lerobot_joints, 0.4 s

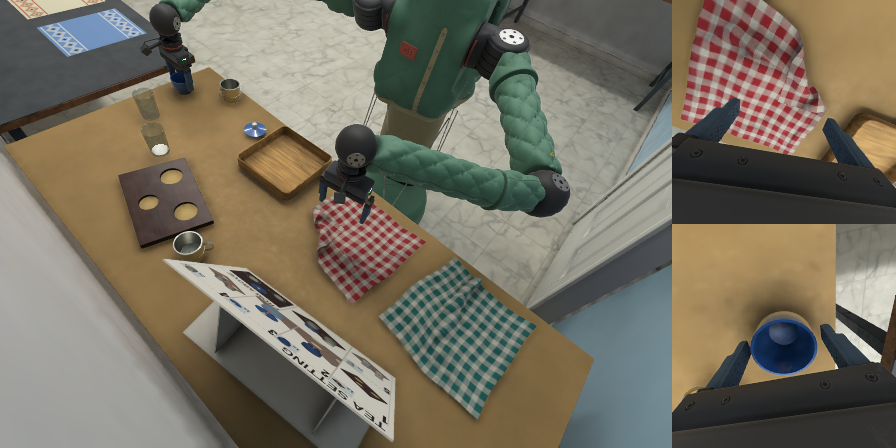R joints 60 92 -64 105 89 -85 23, 595 -708 841, 0 0 -100, -17 -99 0, 92. L joints 82 32 -72 96 -96 103 -118, 813 86 932, 0 0 -100, 0 -100 0, 110. Torso joints 541. Base. Camera 1325 276 1618, -54 -21 -81, -51 85 12
{"right_j1.pos": 59.6, "right_j2.pos": 91.6, "right_j3.pos": -64.0, "right_j4.pos": 104.9, "right_j5.pos": 89.3, "right_j6.pos": -85.1, "right_j7.pos": 23.4, "right_grip.pos": 84, "left_j1.pos": 81.7, "left_j2.pos": 32.3, "left_j3.pos": -72.5, "left_j4.pos": 96.0, "left_j5.pos": -96.1, "left_j6.pos": 103.4, "left_j7.pos": -118.1, "left_grip.pos": 100, "t1.pos": 541.1, "forward.pos": 0.0, "left.pos": 0.0, "turn_left.pos": 0.0}

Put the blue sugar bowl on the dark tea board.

{"right_j1.pos": 59.6, "right_j2.pos": 91.6, "right_j3.pos": -64.0, "right_j4.pos": 104.8, "right_j5.pos": 89.3, "right_j6.pos": -85.1, "right_j7.pos": 23.3, "right_grip.pos": 56, "left_j1.pos": 81.7, "left_j2.pos": 32.3, "left_j3.pos": -72.5, "left_j4.pos": 96.0, "left_j5.pos": -96.1, "left_j6.pos": 103.4, "left_j7.pos": -118.2, "left_grip.pos": 100, "t1.pos": 541.1, "forward.pos": 0.0, "left.pos": 0.0, "turn_left.pos": 0.0}
